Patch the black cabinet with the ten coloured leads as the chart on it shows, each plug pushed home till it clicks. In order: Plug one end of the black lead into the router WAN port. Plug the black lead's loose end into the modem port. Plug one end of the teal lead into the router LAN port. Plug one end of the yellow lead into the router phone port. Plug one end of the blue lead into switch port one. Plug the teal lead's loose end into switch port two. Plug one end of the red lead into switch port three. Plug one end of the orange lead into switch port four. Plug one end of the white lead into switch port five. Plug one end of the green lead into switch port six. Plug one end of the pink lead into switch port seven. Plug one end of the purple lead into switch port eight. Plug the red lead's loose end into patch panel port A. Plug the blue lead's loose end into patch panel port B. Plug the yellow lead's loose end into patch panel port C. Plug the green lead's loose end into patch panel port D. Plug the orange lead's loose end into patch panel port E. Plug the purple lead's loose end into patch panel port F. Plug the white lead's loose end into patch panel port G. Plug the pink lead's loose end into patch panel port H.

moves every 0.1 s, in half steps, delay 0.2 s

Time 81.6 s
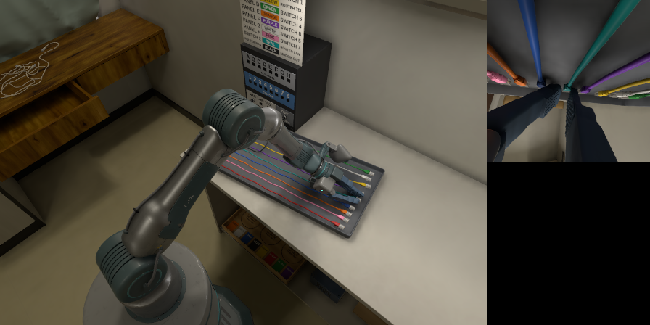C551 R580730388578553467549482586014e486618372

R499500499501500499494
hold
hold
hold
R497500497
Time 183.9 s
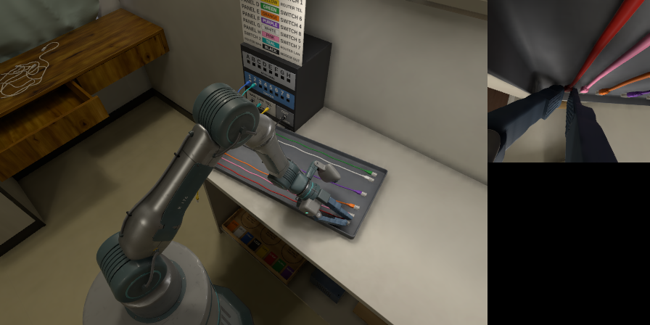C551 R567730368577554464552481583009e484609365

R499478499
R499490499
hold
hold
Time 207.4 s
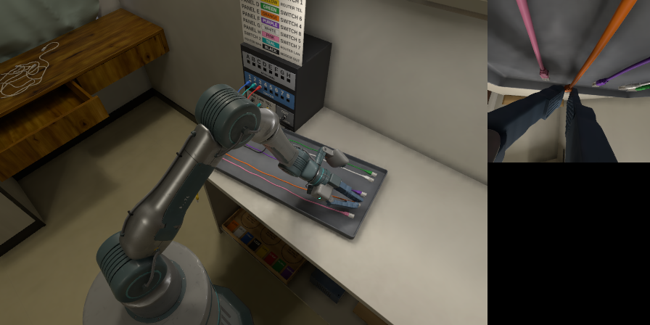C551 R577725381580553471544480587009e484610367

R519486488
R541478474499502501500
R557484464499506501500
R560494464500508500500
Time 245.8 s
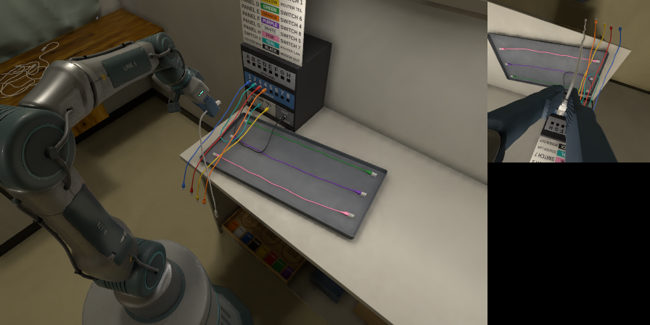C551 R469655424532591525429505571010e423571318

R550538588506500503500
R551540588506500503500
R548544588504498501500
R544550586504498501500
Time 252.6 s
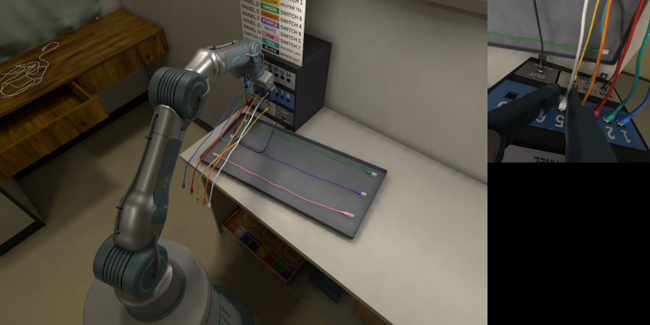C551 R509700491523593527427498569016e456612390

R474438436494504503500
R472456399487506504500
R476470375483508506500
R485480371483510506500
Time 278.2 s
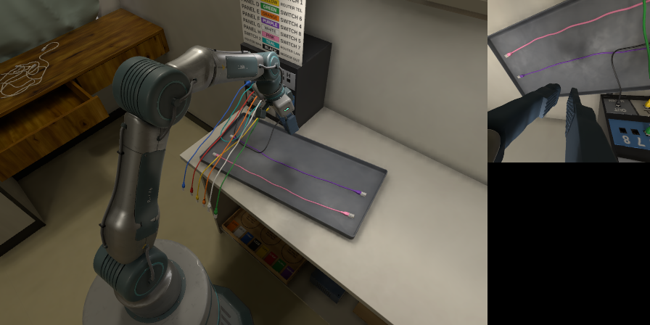C551 R528689429533595499464513592016e454587360

R568540399488542478500
R566540407489540473500
R562540418492536471500
R558540426494534469500
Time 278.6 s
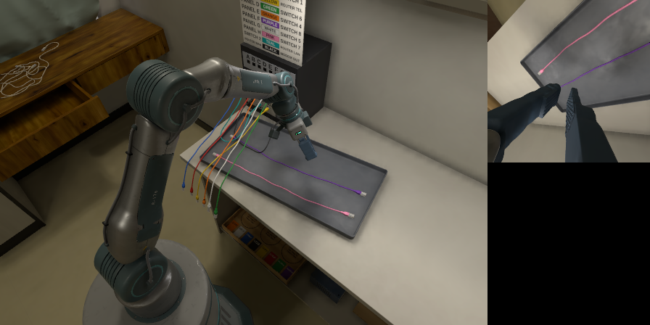C551 R542697407541589479497524597016e460589359

R551538435497530470500
R548534442499526470500
R544532450501520468500
R541532458504518467500
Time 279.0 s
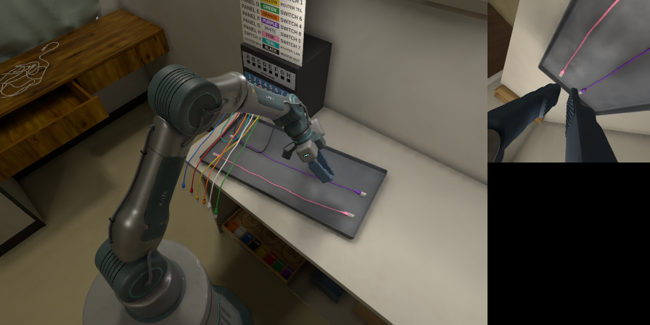C551 R554705391551578464526526593016e468594361

R536532463504516469500
R533534467507514470500
R529534471510510472500
R527534473511508473500
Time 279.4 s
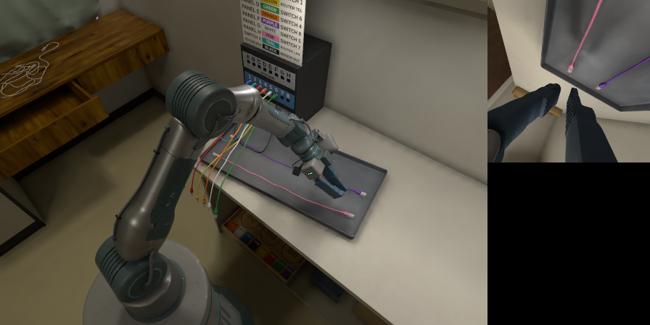C551 R563713381561567458544516589016e474600364

R525534476515506474500
R523530484515504477500
R514518489510502486500
R504506495505500494500
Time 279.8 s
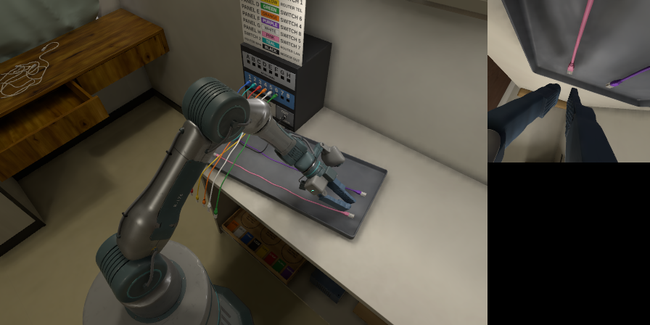C551 R570720376571557459551499586016e480606366

hold
hold
hold
hold
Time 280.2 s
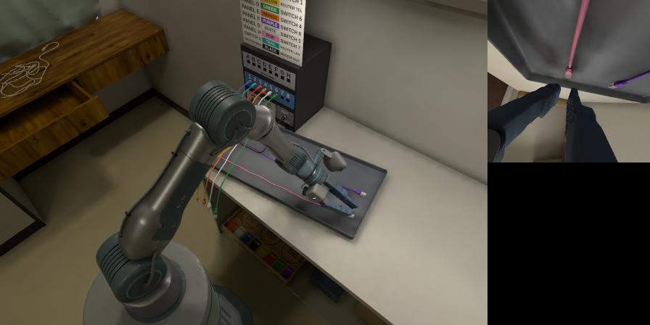C551 R571723374574554461551491585016e482608366

hold
R498498501
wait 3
R499510498503494497500
R499524496506488495500
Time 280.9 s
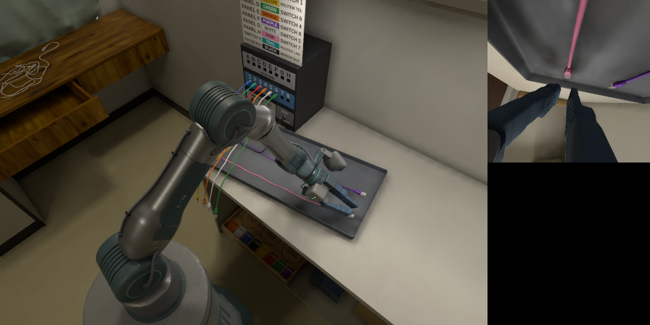C551 R571723375574554461551491585016e482608366

R498526494505490496500
R499518498502494499500
R498512501
R499510498503500500500
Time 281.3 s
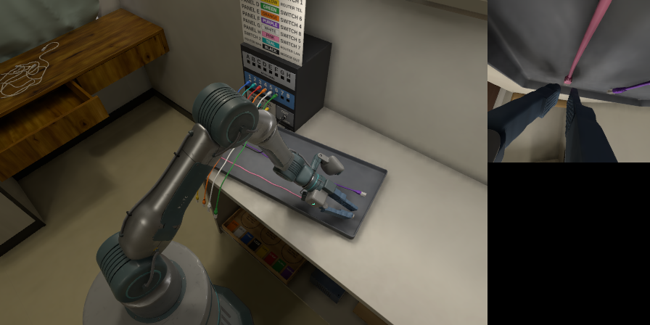C551 R571727374578554467546488588016e484609366

R498506497508500497500
R498502497512500493500
R496500498509500495500
hold
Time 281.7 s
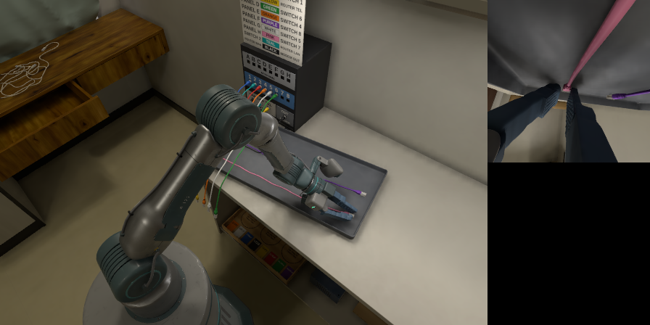C551 R572730374578554469545485588016e485611366

hold
R497500500501500501493
hold
hold
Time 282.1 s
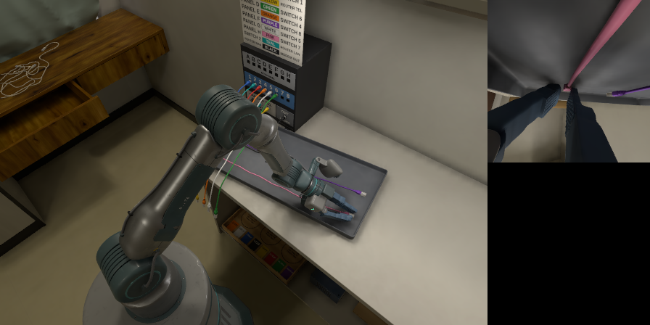C551 R571730374580553471545481587015e485610366

hold
R499498499
R499492499
R499482499
R499472499
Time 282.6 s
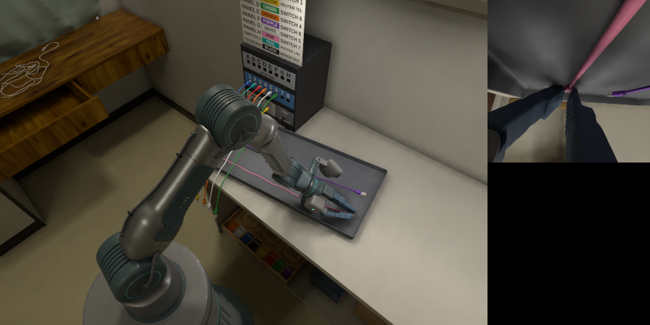C551 R571730374579554471545481587010e485610366

R497468500
R497478500
R499490499
hold
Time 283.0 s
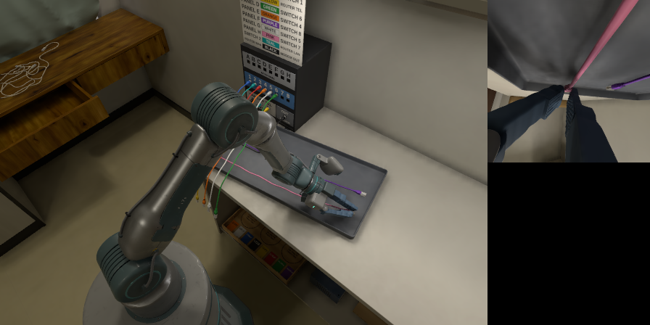C551 R571726374579554471545481587010e483607364

hold
R500496497
R519488488499502499500
R540480475
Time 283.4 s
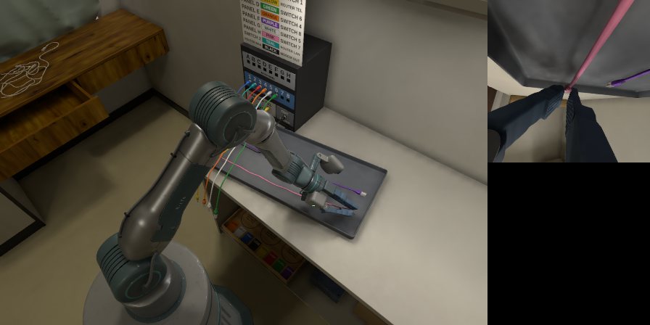C551 R571725374579554471545481587010e482606364

R556484466500504500500
R561492463500506500500
R557500466500506500500
R544502473501506499500
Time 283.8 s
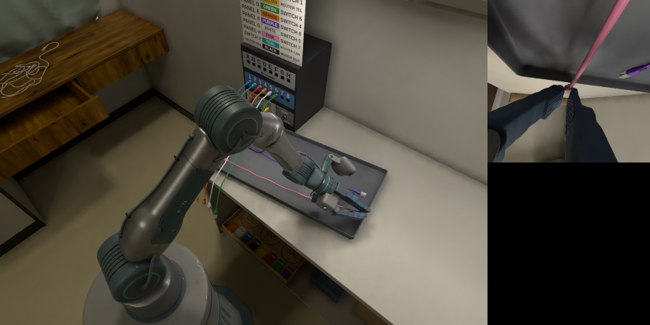C551 R581722368579554469547481586010e485607360

R529506481
R517510488500500500509
R505508494
R500500500
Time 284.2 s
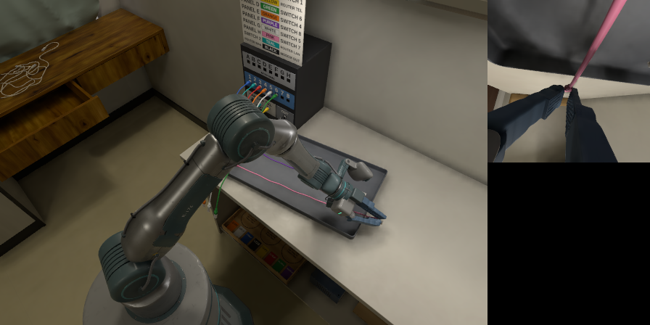C551 R590724363578554466550481585010e491610357

hold
R497498500500500500500
R494500500496504510500
R493504502493508519500
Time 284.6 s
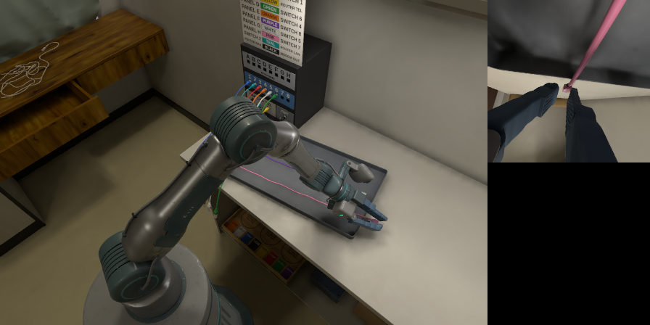C551 R590725363577554467550481585019e492612357

R492506503493508524500
R491508503495506527500
R490506504499504527500
R490506503504504527500
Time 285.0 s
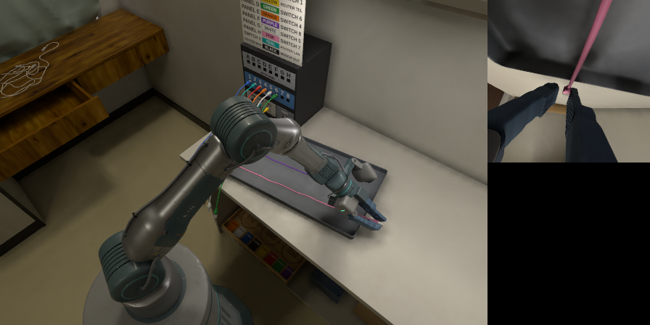C551 R589727363568562461555492583019e492612358

R491506504506502528500
R491506504507500527500
R491508504510498528500
R489506505514496527500
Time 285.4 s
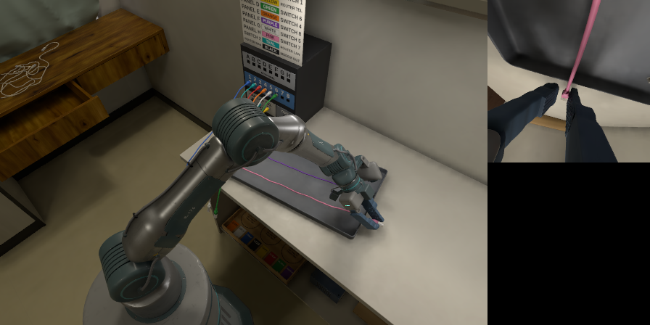C551 R588729364553575461558501582019e493612356

R490506507517494525500
R491506508518494524500
R491506508520492521500
R493506507520492518500
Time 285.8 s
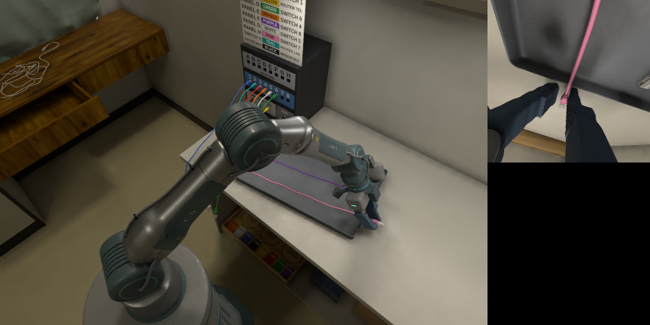C551 R586731365539587471555504584019e495612353

R493500504513494511500
R497498502506498506500
hold
hold
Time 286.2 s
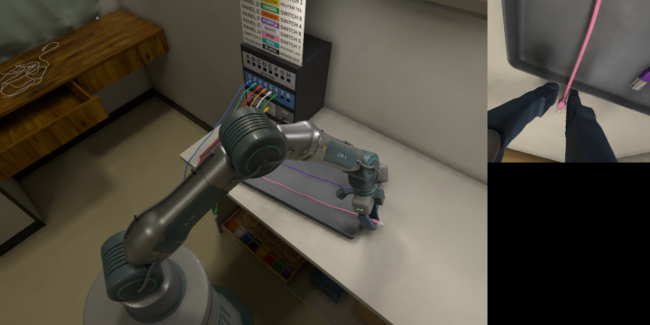C551 R585732367530594483550500586019e496611348

hold
R495498499497504495500
R494498497494508490481
R495498499
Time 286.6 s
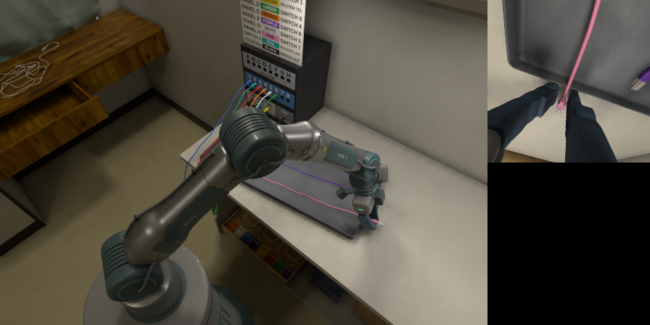C551 R585732367529594483551500586019e496612348

hold
hold
hold
hold
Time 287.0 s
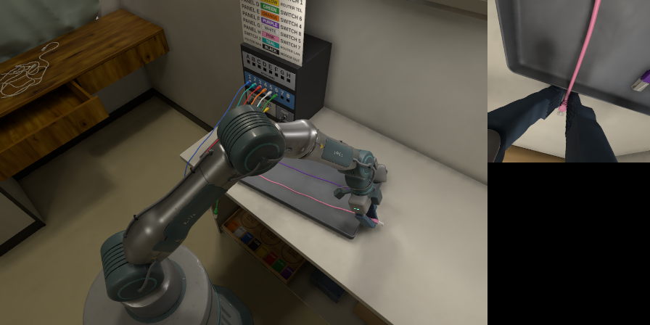C551 R585732366533592479554500584010e496611349

R497494499
R496474500
R496450500
R492430503
R490420506499498498500
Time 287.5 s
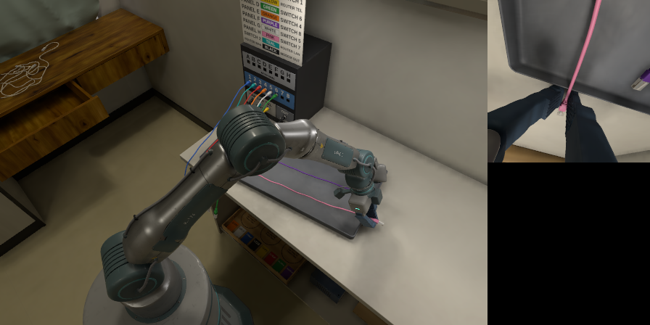C551 R585731366533592479554500584010e495610349

R486408516500494496500
R480398524500490496500
R473394533501490495500
R469394534501490495500
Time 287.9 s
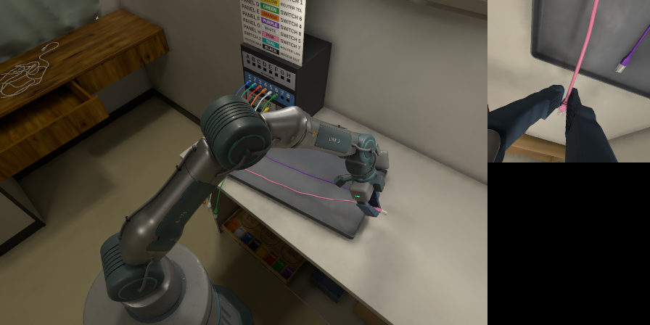C551 R583714368535592480552499586010e488602347

R467396535502488495500
R466398537503488494500
R464400535503488494500
R461398533504486494500
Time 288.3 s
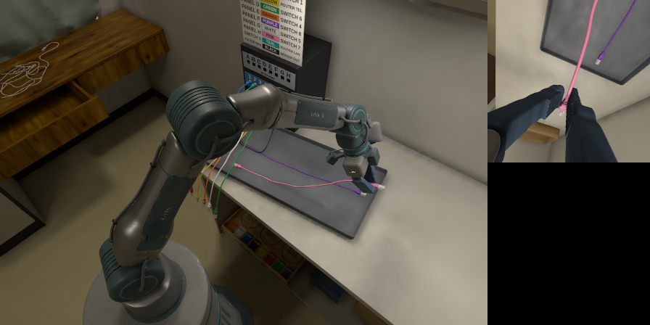C551 R578692375540590484544496590010e475591345

R456398530504486494500
R453400528504488494500
R451402523501486493500
R449402523501486493500
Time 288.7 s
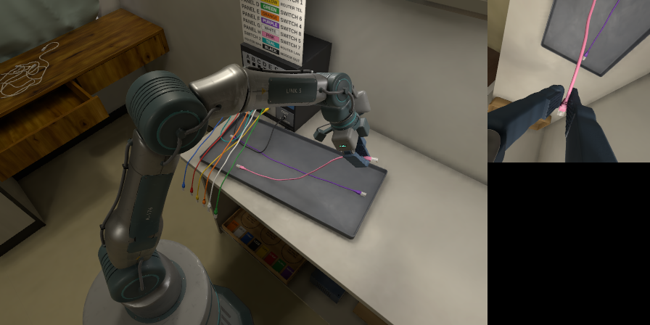C551 R570671383546588491535492593010e462583341

R448402522503486492500
R446402521504484492500
R443404519504484492500
R439406519504484493500
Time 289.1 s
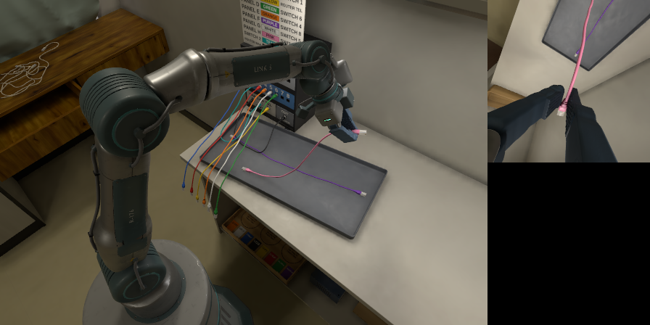C551 R559650388552586497525489596010e449577335

R437410520504482491500
R433412519504480491500
R428414518502480491500
R424418519503478493500
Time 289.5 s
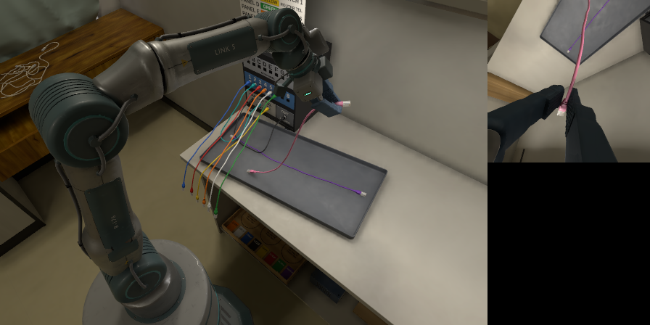C551 R547630392557582506512485598010e436573328

R419426515501476494500
R412434506499474494500
R407442491498476494500
R405448474498478494500
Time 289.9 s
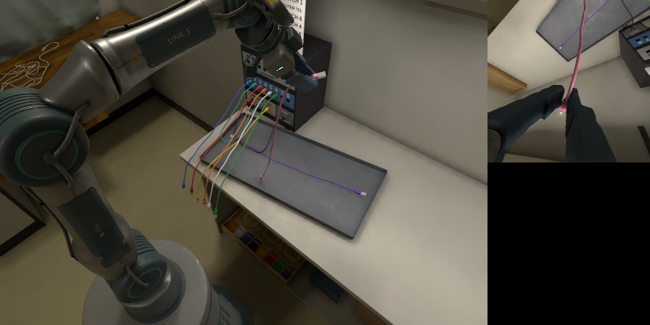C551 R531613396560578516495483598010e425571318

R405454464500480492500
R405458459501478492500
R402466460499476494500
R400472463497474493500
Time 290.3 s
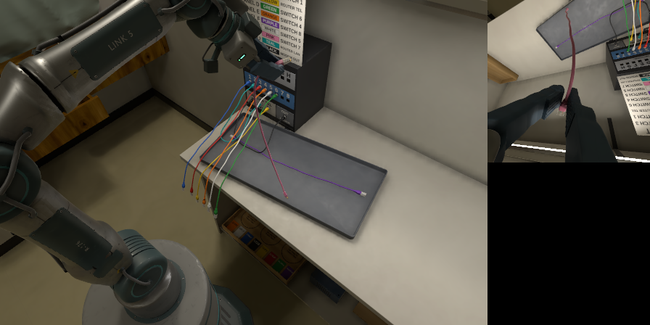C551 R511602392561575526477485596010e412573304

R398482471497470493500
R398494480495466495500
R404512491491464495500
R410528501488464497500
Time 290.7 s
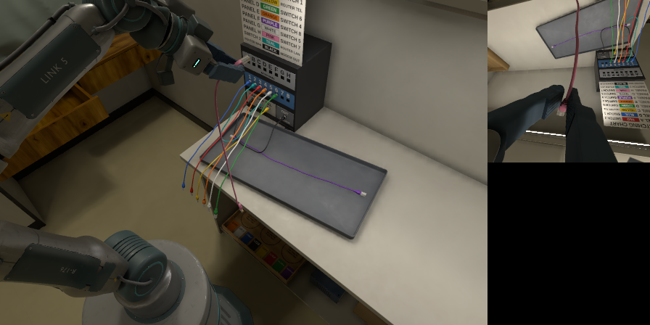C551 R490596385560571537458489590010e402578285

R418540506487464500500
R428542508486466500500
R455526506492478501500
R483510504496492502500
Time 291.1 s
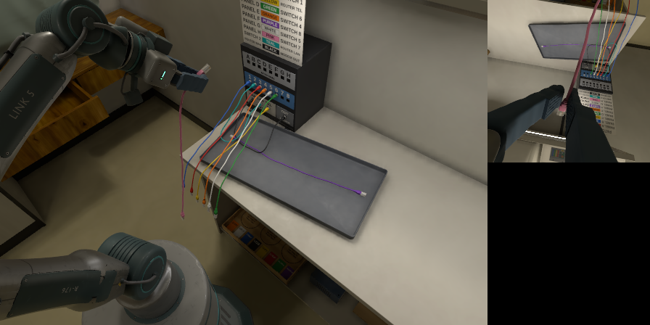C551 R471601384552572546436497577010e405584270

hold
hold
hold
hold
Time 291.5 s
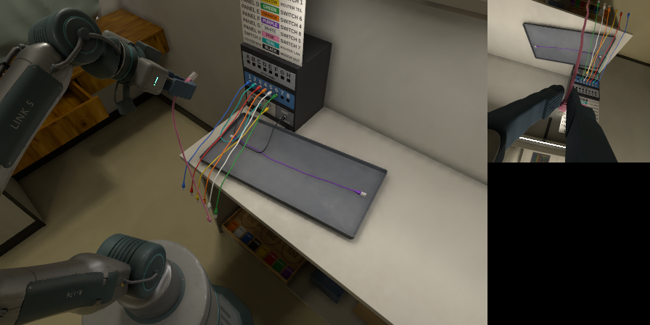C551 R465604385547574548429500570010e407585268

hold
R501500501
hold
hold
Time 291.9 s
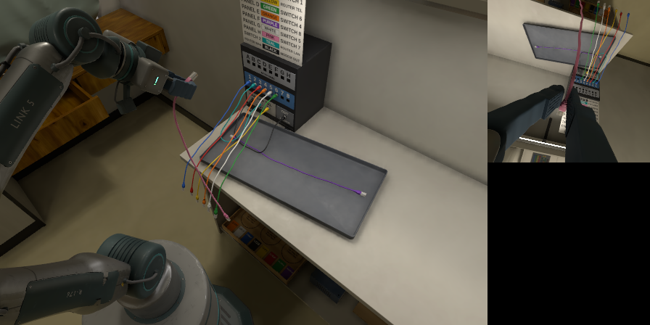C551 R465604385547574547429500571010e407585268

hold
hold
hold
hold
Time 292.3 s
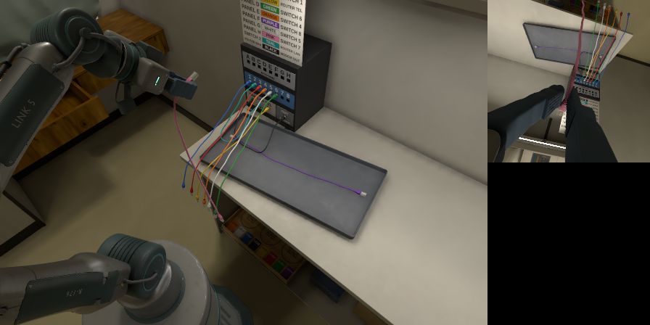C551 R465605385547574547429500571010e407585268

hold
R499542501494500503500
R501588504490500507500
R507608507486500508500
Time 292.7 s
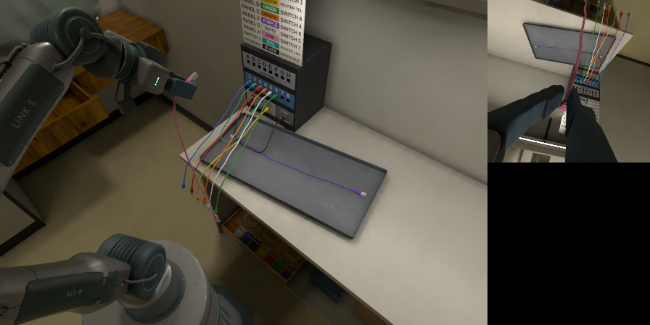C551 R465605385547574547429500571010e407585268

R510604510486500508500
R515600516484502510500
R524596522486504511500
R539584535486508511500
